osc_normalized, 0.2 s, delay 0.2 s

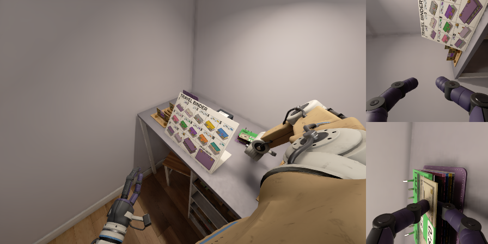R 209 -771 49, 15 -86 -50, -10 48 -87, 0, tips 0 -4 144, 0 9 146. L 371 -105 230, 66 -75 0, 0 0 -100, 24, tips 0 20 146, 0 -20 147. Base. Head -40 39. Camera 79 -59 669, 59 -50 -63, -65 -76 0

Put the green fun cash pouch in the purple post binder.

[0.002, 0.002, -0.005, 0.067, 0.013, 0.000, 1.00, 0.000, 0.000, 0.000, 0.000, -0.009, -0.004, 0.000, 0.000, 0.000, 0.000, 0.000, 0.000, 0.62, 0.000, 0.000, 0.000, 0.000, 0.000, 0.000, 0.000, 0.000, 0.000, 0.000, 0.000]
